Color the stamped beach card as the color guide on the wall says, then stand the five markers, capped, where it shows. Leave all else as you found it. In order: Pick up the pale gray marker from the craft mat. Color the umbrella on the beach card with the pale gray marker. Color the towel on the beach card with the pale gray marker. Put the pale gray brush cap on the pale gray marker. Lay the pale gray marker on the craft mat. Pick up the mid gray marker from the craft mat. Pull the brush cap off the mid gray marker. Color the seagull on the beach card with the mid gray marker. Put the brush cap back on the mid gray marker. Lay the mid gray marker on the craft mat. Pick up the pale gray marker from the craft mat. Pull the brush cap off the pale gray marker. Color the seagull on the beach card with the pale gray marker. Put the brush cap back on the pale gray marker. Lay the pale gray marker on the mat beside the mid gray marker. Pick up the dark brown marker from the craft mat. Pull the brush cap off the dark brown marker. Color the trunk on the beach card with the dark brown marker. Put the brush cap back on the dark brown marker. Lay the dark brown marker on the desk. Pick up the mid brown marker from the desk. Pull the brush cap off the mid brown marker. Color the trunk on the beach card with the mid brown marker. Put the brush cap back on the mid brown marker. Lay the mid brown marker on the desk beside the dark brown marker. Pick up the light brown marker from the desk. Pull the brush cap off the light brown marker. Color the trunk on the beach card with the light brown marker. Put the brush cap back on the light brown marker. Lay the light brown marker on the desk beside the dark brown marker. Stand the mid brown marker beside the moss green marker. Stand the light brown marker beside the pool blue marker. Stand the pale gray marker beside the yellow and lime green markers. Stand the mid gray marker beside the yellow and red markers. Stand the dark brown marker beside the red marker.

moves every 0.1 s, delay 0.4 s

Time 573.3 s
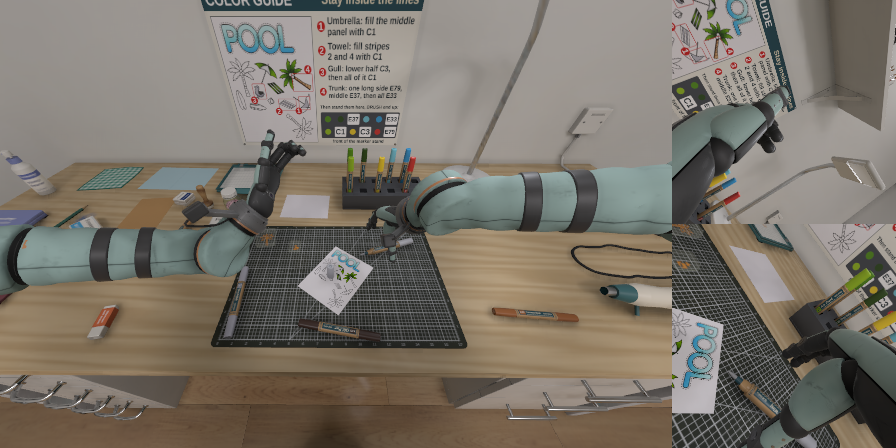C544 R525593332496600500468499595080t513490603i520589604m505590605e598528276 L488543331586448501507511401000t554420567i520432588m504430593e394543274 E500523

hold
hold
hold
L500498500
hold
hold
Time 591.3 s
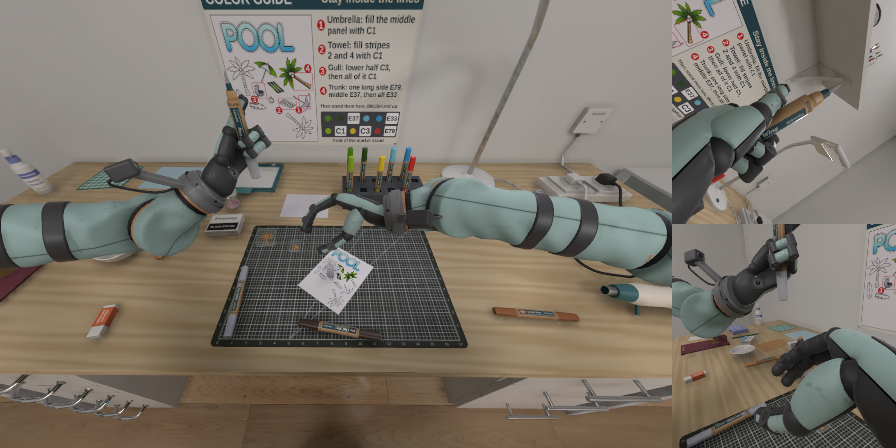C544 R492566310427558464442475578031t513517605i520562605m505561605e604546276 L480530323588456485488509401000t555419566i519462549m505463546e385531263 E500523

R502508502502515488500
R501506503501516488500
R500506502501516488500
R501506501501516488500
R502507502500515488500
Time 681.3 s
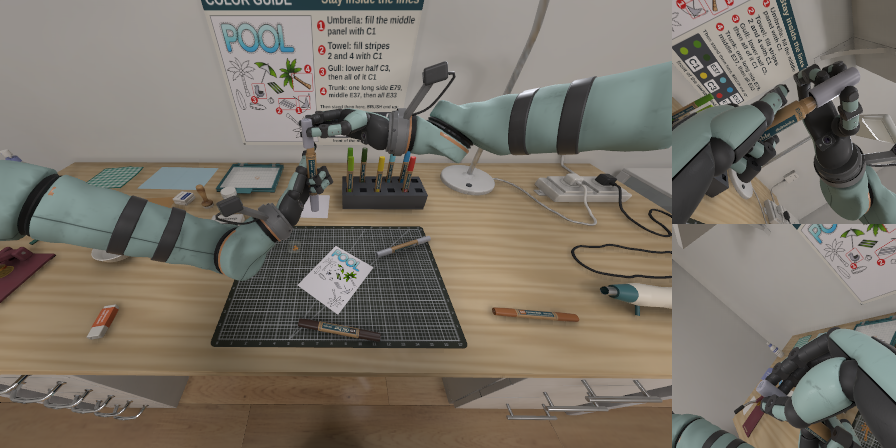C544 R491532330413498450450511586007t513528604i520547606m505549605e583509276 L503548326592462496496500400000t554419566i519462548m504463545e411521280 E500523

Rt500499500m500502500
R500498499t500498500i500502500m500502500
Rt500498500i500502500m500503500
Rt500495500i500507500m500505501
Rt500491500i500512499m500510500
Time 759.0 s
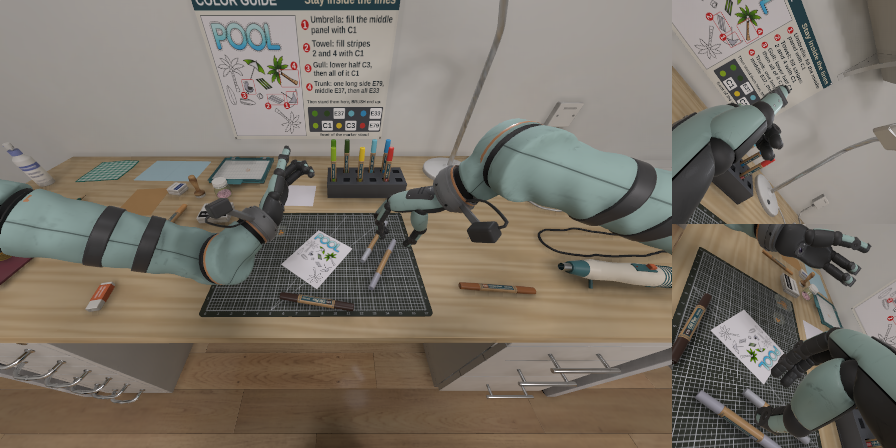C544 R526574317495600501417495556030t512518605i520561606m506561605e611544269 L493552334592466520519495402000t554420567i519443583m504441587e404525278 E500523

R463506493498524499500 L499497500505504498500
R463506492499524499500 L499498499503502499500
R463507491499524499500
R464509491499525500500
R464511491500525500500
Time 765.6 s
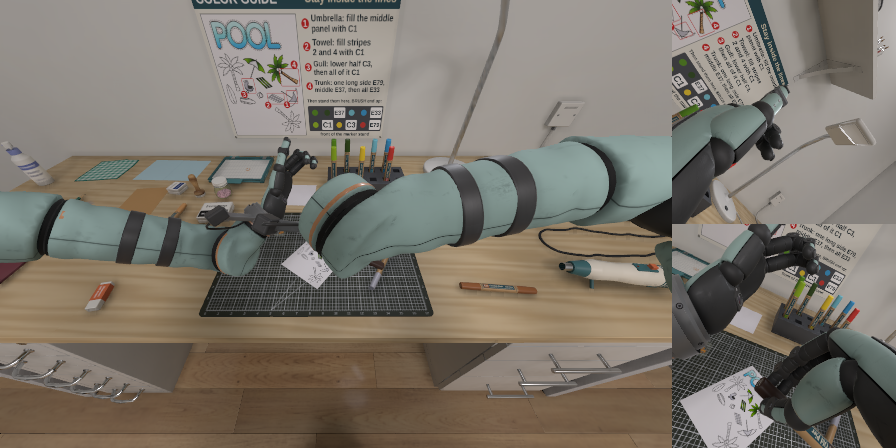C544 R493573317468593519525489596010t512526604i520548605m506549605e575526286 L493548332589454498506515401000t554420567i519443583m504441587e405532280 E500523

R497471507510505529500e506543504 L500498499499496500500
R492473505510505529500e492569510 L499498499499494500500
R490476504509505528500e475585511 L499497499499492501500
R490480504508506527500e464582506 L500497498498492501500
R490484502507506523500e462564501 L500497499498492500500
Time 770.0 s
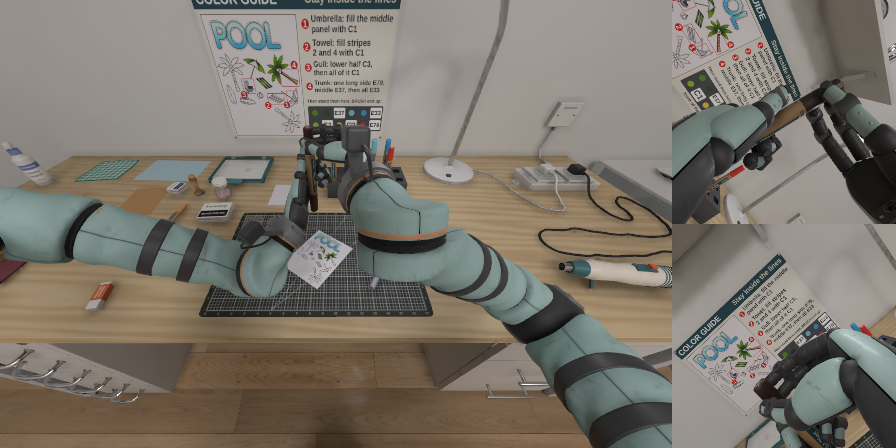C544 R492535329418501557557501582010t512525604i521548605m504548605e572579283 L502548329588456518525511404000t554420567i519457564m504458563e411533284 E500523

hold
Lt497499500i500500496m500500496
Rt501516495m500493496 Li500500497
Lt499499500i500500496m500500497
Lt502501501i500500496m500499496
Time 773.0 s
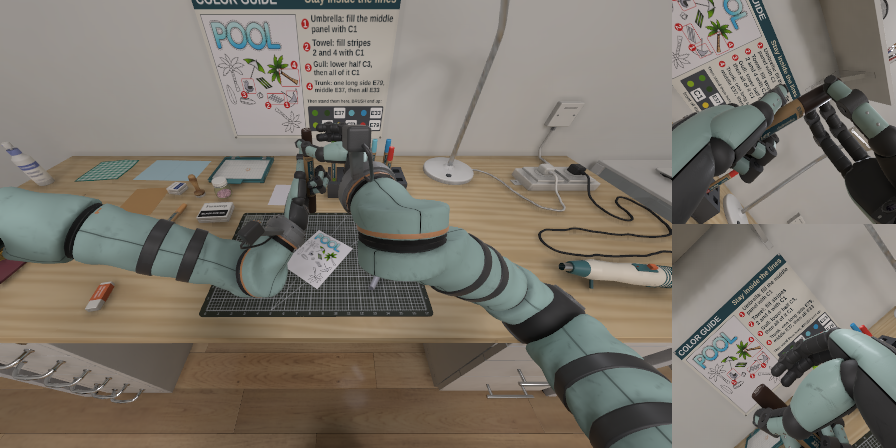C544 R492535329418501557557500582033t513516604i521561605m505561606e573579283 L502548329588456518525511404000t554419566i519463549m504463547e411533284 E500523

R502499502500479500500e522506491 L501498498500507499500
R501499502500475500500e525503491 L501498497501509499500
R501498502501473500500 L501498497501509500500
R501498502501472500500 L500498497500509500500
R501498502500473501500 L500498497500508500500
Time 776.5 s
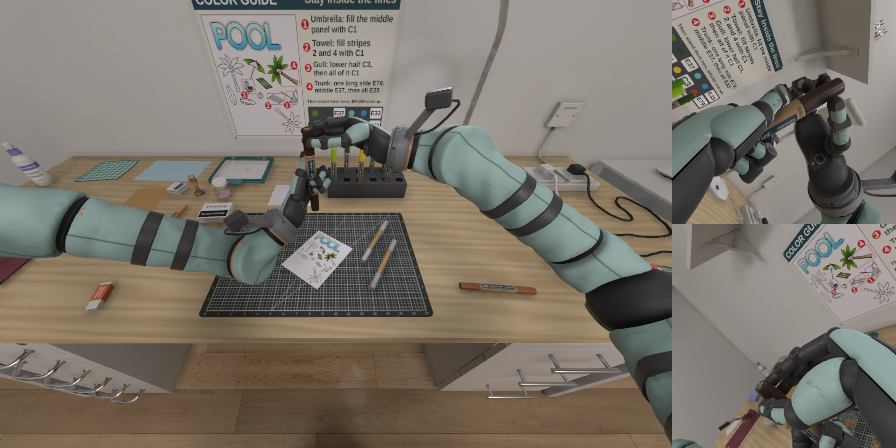C544 R491534329406500466466500594011t513525604i520548606m506550605e593565280 L503547326589455494500512401000t554419566i519463549m504464546e410531282 E500523

R499495498 Li500498498m500498498
R499493498i498487494m503484491
R500492498
R500491498
R500491498m498485492 Lm500497498
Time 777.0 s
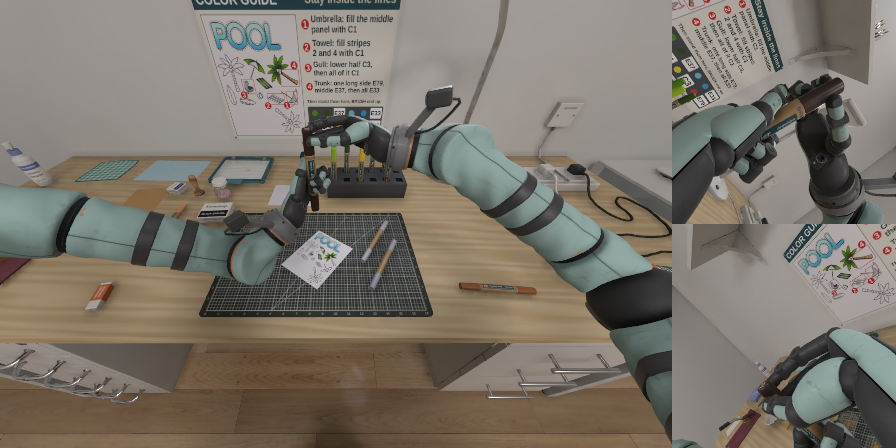C544 R491534329406500466466500594006t511529604i520547605m500548605e593565280 L503547326589454494500512401000t554419566i519463549m504464546e410531282 E500523

R500492498 Li500497497
Li500496497m500494497
R499499499 Li500497497m500495497
Lm500496498
Rt506527488i499490496m496486493 Li500498498
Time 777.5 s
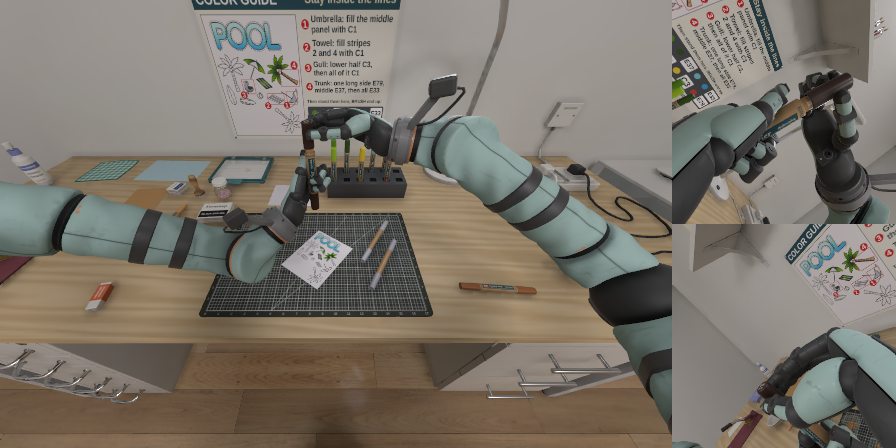C544 R491531329406500465465500594006t511528604i519546604m508547605e593563281 L503547326589456494500512401000t555419566i519463549m504464546e409530282 E500523

R500495498t505523490i499492497m496488494
R500491498t505521492i499493497m496489494
R500486498t504519493i499493497m498490495
R500482498t503517494m499491495
R499484498t503516494i499493497m500492496
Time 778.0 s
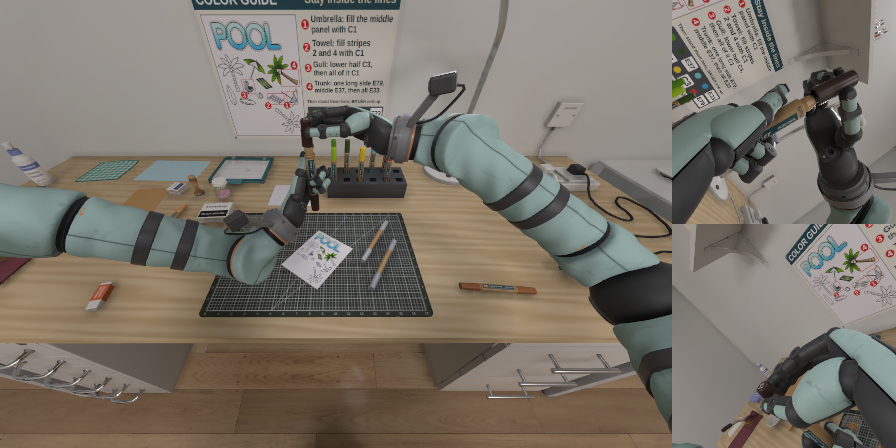C544 R491530329406500466466501594006t511528604i519547605m507548605e593562281 L503547326589455494500512401000t555419566i519463549m504464546e410531282 E500523

R499489499t502515495
R500494499i499494498
Rt501514495m500493497
hold
hold
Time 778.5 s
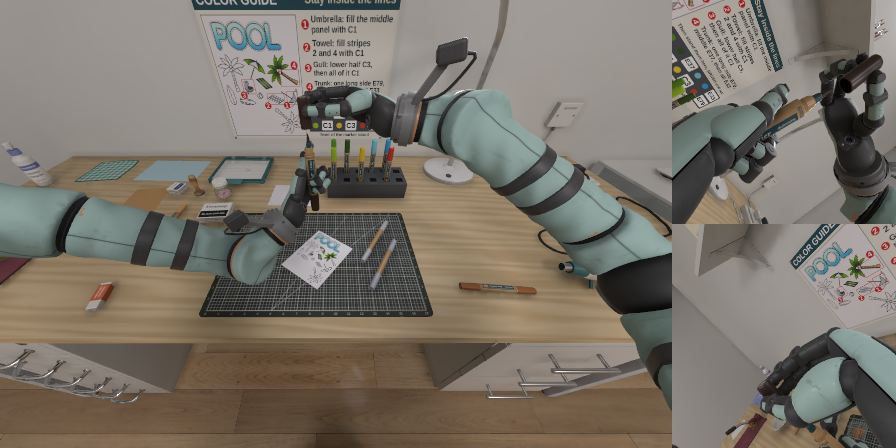C544 R491524329406500466466501594007t513528604i519548605m505547605e593558282 L503547326589455494500512401000t555419566i519463549m504464546e410531282 E500523

R500498498501500499500 L500503499
R501499497503500496500t501513496 L498508500499500499500
R503511495506500491500 L490507506494500495500
R505525493509500487500 L482502512489499491500
R508537492513501482500 L474494517483499487500
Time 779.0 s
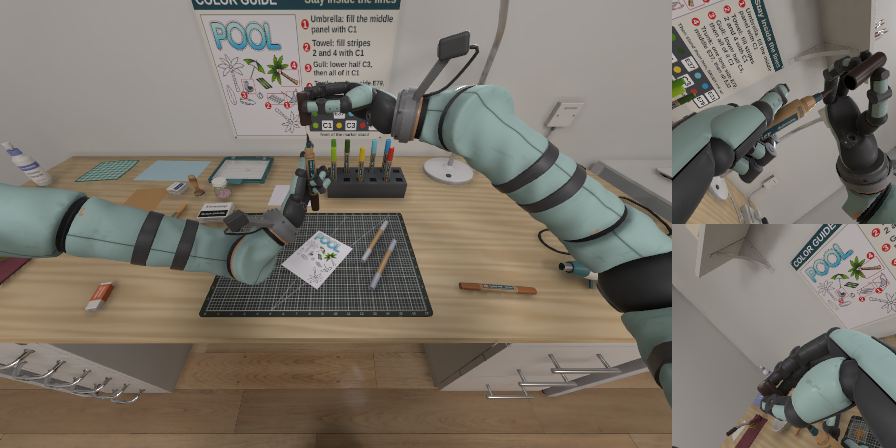C544 R491523329406500466466500594007t513528604i519549605m505547605e592557282 L503547326589455494500512401000t555419566i519463549m504464546e410531282 E500523

R512544491516501477500 L470486521479499483500m500498498e484499491
R516547491517500475500 L472485519477499480500m500497498e487498492
R518549492517500474500 L477489516476499479500e490501494
R521549495517501473500 L483494513476499480500i500497498
R524548496517500473500i500495498 L487497510477499480500i500496497m500494498
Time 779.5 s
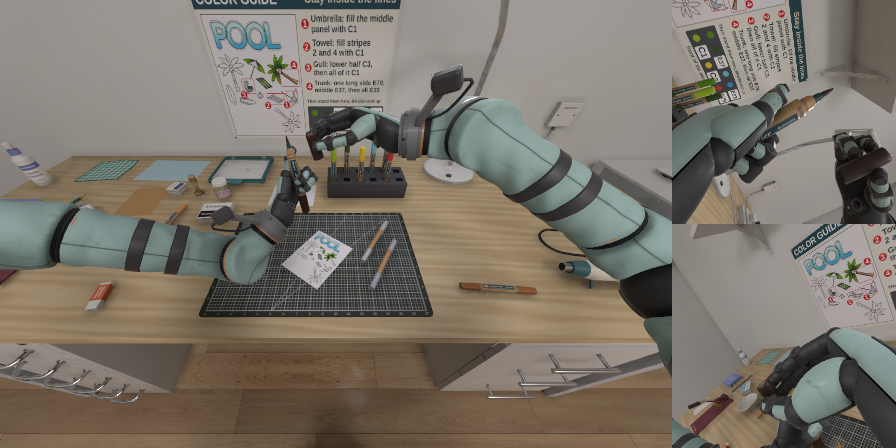C544 R494537326409529469466492594007t513528604i519548605m505547605e597556280 L493548334580441506501491400000t555419566i519463549m504464546e405535281 E500523

R526547496516500473500 L491500508477499479500
R528547497516500474500 L494502506476500479500
R530545498516499475500 L497504504476500480500e500500500
R530542499515499476500 L499506502477500480500e502498501
R526534500513500479500 L502508501477500479500
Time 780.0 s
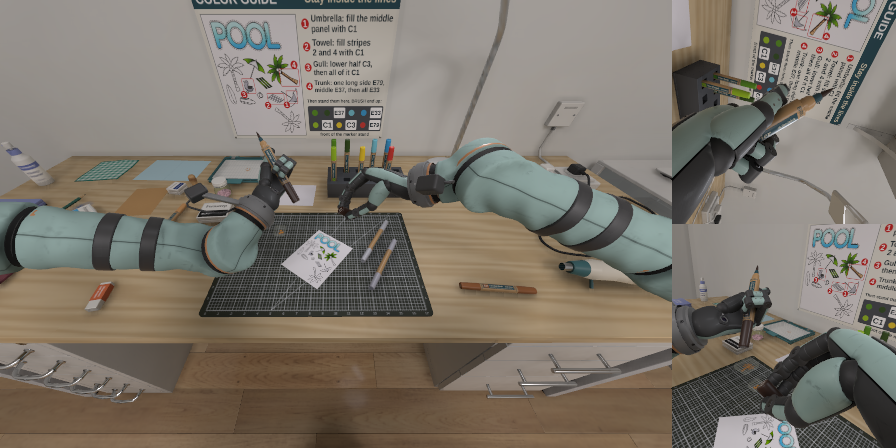C544 R507567324436576488460481589007t513528604i520548605m505547605e606555273 L482545343553425539490449415000t555419566i519463549m504464546e399535277 E500523

R521526500510500483500 L504510501477500479500
R514517499506500489500 L505511499477501480500
R508510499504500494500 L506511498476501480500i500497498m500495498
R503503499502500497500 L507512498477501479500m500497498
L509514497477501479500
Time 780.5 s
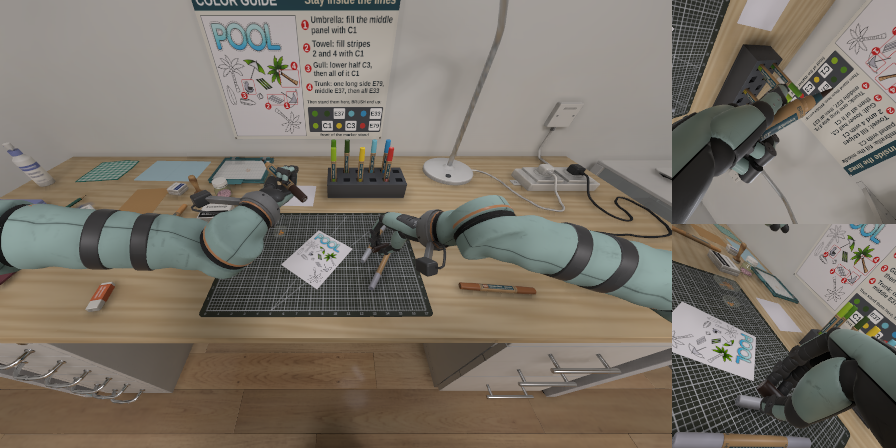C544 R522589325472595510450476583007t513528604i520548605m505547605e612557267 L480549346526433570466426442000t555419566i519463548m504464546e398535277 E500523

L510515496476501480500m500495498e505499503
L511515496476501480500e505499503
L512516496477502480500e504503503
R500499499 L512518495477502480500
L513519494476502480500
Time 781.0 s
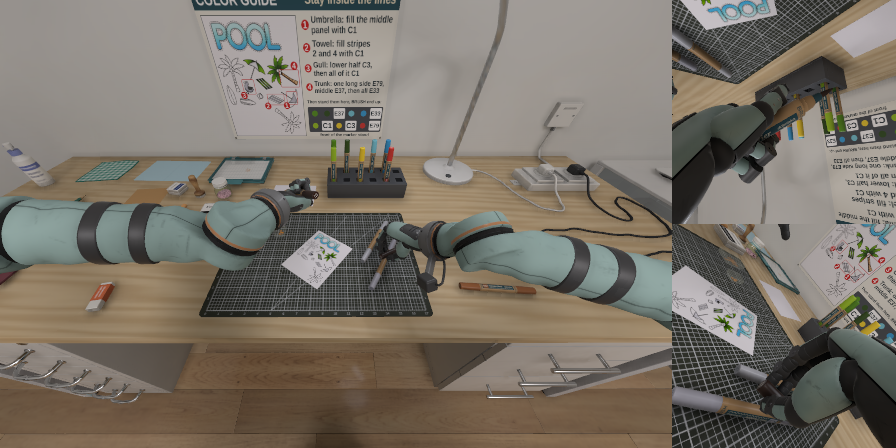C544 R527595325483597517447477582007t513528604i520548605m505547605e614559266 L483558347507465593435427477000t555419566i519463549m504464546e399537278 E500523

L514519494476502480500
L513519495477501481500
L513518495479501482500
L511518495483501485500
L507516497487501488500
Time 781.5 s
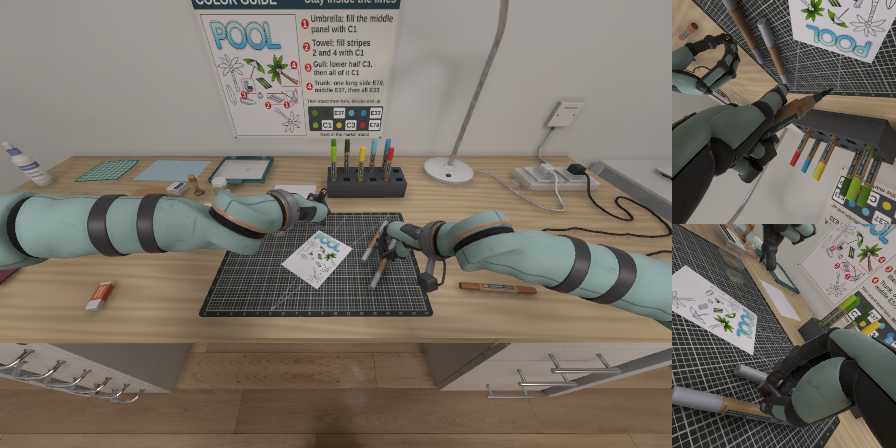C544 R527595325483597517447477582007t513528604i520548605m505547605e614558266 L491571344505513599410458510000t555419566i519463549m504464546e401538279 E500523

Rt501514495i499496499 L504518498492501493500m500496498
L502520498i500498498
L500517498
L499512498500501500500
L500505499
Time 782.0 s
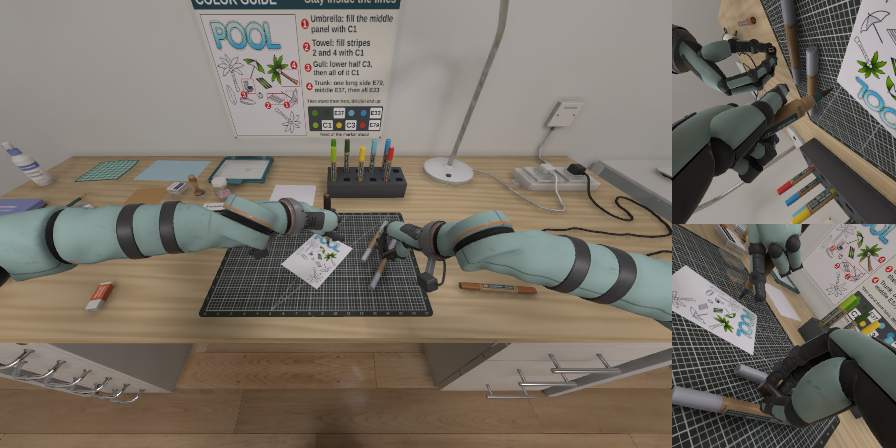C544 R527595325483597517447477582007t513528604i520548605m505547605e614558266 L497582342514543589402491520000t555419566i519463549m504464546e402545280 E500523

L500500499500500500500
hold
hold
L501501499
L502504499
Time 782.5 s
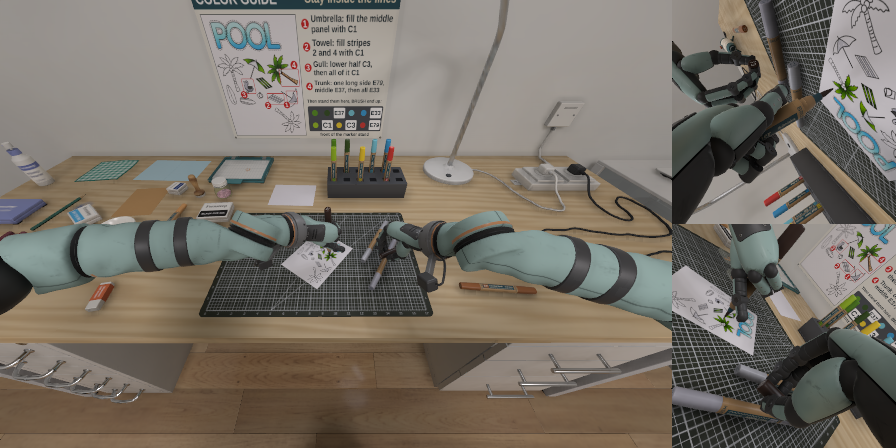C544 R527595325483597517447477582007t513528604i520549605m506547605e614558266 L498590342515544588403492521000t555419566i519463549m504464546e402551280 E500523

L502504499
L501503499
L500502499
L500501499
L500500498
L500499497
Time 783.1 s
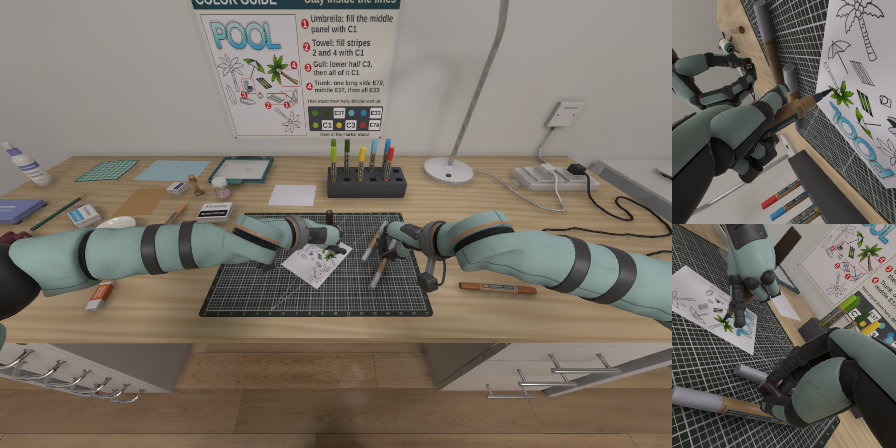C544 R527595325483597517447477582007t513528604i520549605m506547605e614558266 L498592342515544588403492521000t555419566i519463549m504464546e403553281 E500523

L500499496
L501499496
L501499497
L501499497m500498498
L501499496m500497498
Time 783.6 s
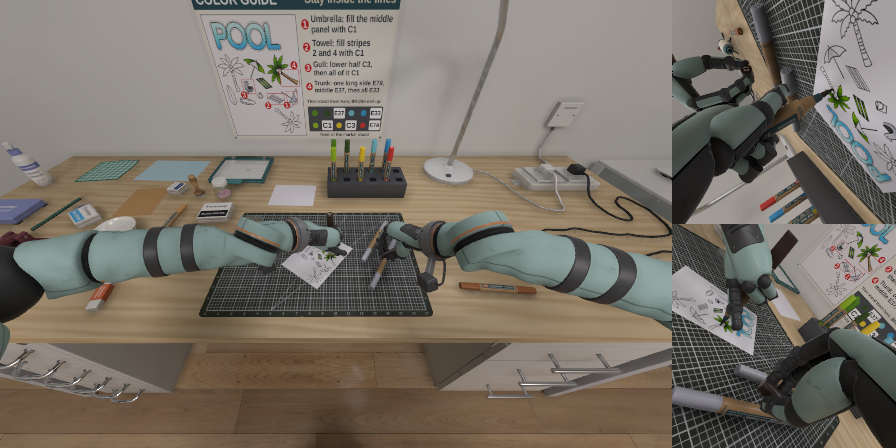C544 R527595325483597517447477582007t513528604i520549605m506547605e614558266 L498593342515544588403492521000t555419566i519463549m504464546e403554281 E500523

L501498496
L501498497
L500499497i500496497m500495498
L500499497i500497498
L501498497i500498498m500498498
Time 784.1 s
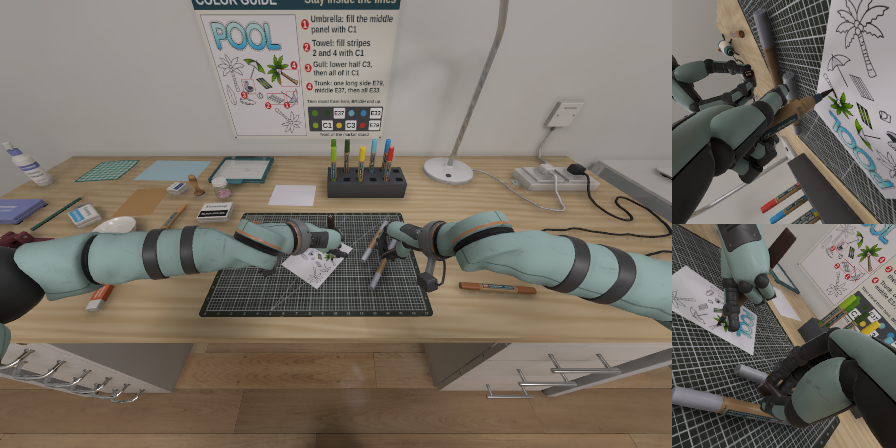C544 R527595325483597517447477582007t513528604i520549605m506547605e614558266 L499593340515544588403492521000t555419566i519463549m504464546e403555281 E500523

L501499496m500497498
Rt500513496m499492496 L501499496m500498498
hold
L501498497m500497498
L501499496m500498498
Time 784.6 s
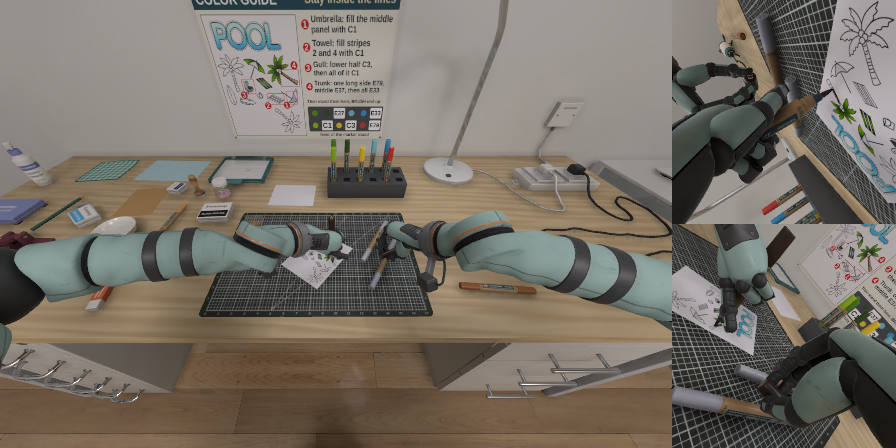C544 R527595325483597517447477582007t513528604i520549605m506547605e614558266 L499593339515544588403492521000t555419566i519463549m504464546e403555281 E500523

Li500497498m500495498
L500498498
Li500498498m500497498
L500496499
L500494499i500497498m500496498
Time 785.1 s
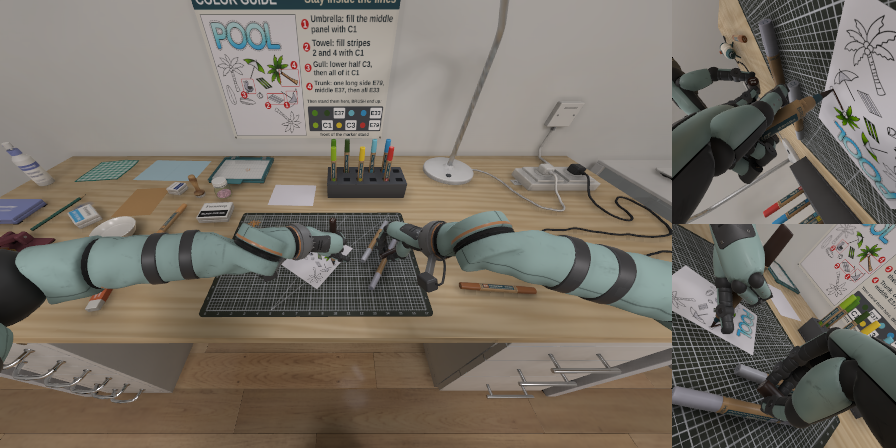C544 R527595325483597517447477582007t512528604i520549605m505547605e614558266 L500593338515544588403492521000t555419566i519463549m504464546e403556280 E500523

L500493499
L499493499
hold
L500497499
hold
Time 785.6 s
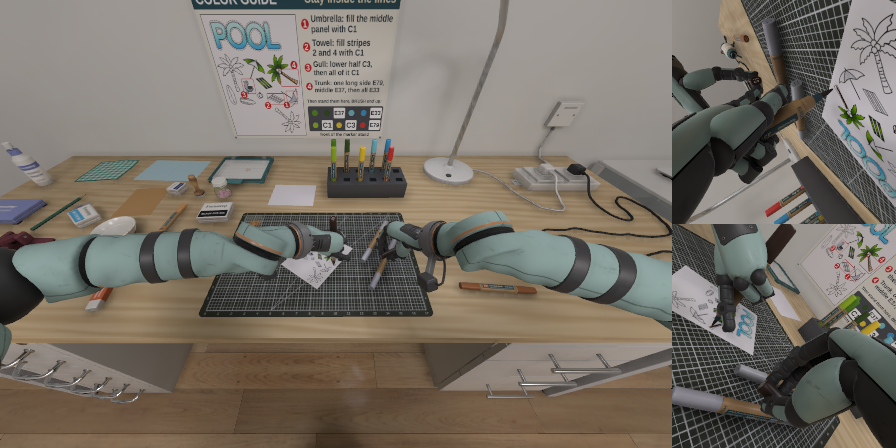C544 R527595325483597517447477582007t512528604i520549605m505547605e614558266 L500591337515544588403492521000t555419566i519463549m504464546e403555280 E500523

hold
R499494500499500501500 L500493499
R498488501498500504500e499492502 L500487499501500501500
R496478504496499507500 L500479500504500504500
R495470506494499511500 L500471502508500508500
R493460508491499515500 L501468505514501514500
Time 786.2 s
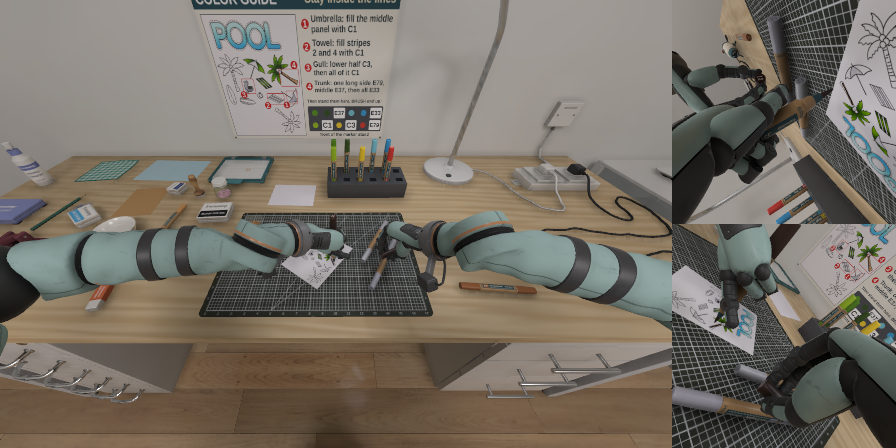C544 R527595325483597517447477582007t512528604i520549605m505547605e614558266 L500590337515544588403492521000t555419566i519463549m504464546e403554280 E500523

R491452510489499519500 L502467508518502518500
R488448510488499522500 L501468508521502520500
R485446509487498523500 L501471506522502521500e513476503
R481446507486497524500 L501473504523502521500e513480503
R479448505485497526500 L500475503523502520500
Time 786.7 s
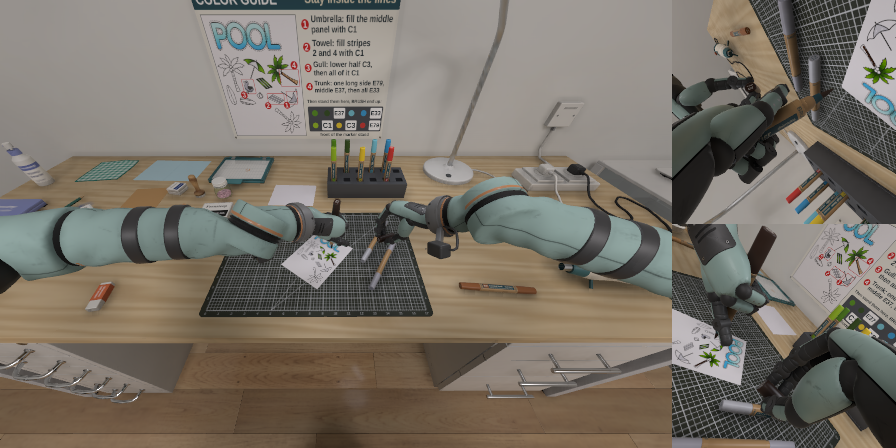C544 R525584327470595509450476583007t512528604i520549605m505547605e614552267 L500580339512537592404481520000t555419566i519463549m504464546e405544282 E500523

R477451503485496526500 L500479502524502520500
R476453502485496526500 L500481500524503520500
R474456499484496526500 L500483499524503519500
R471459497484496525500 L500484498524502519500
R470463496484495524500 L499487497524502519500
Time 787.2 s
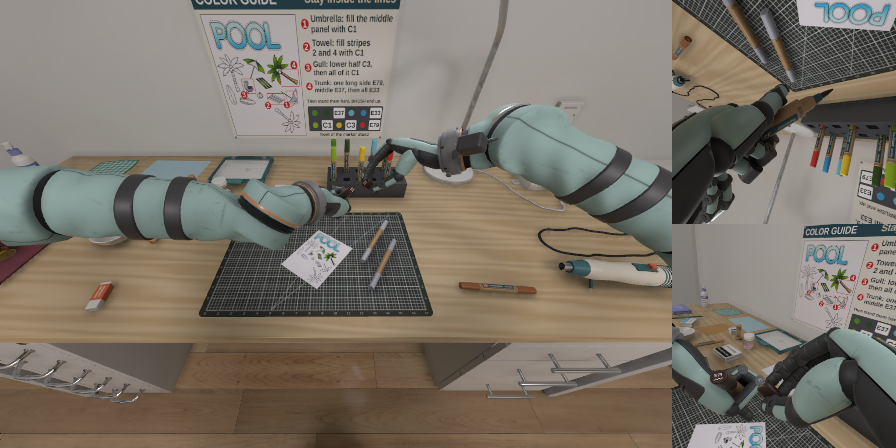C544 R514552332429569482457479588007t512528604i520549605m505547605e608549272 L501562343510495599423436504000t555419566i519463549m504464546e411531283 E500523

R471468495485495522500 L499488497525503518500
R476480495488496518500 L499490496525503518500e502501501
R483494495492498513500 L499491494525502518500e504499501
R492503496496499507500 L500492493525502518500
R498507497 L500493493525502518500
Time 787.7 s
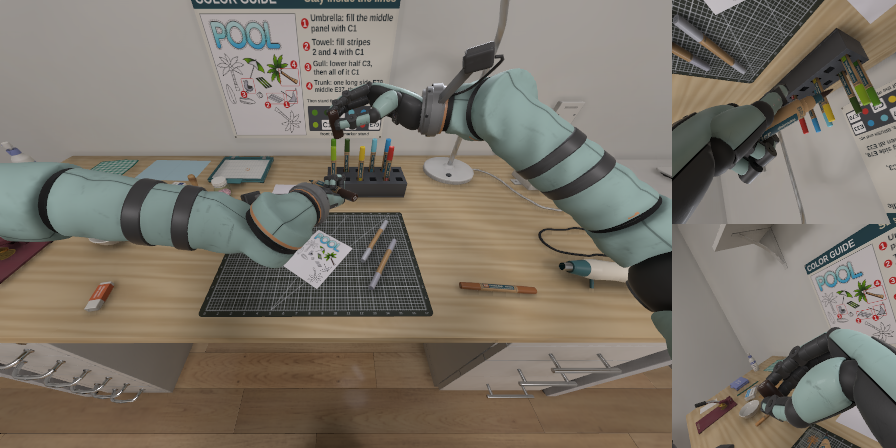C544 R501529332411526463458484590007t512528604i520549605m505547605e595554281 L501553343522460589448418476000t555419566i519463549m504464546e413529283 E500523

R499505498 L500495493525502518500
L500496492525502517500
L499496491525501517500
L499496491526501517500e501497500
L499497490526501518500e503495500
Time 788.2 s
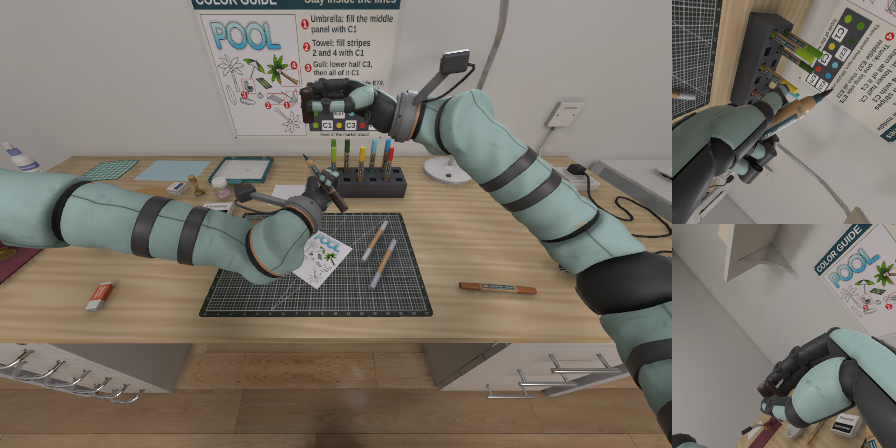C544 R492523331410497456457488589007t512528604i520549605m505547605e589561283 L502548340545435561474425439000t555419566i519463549m504464546e413529283 E500523

L500499489525500517500e502496500
L500500488525500516500e502496500
L500499488524501516500
L500499490520500513500
L500499492515500510500
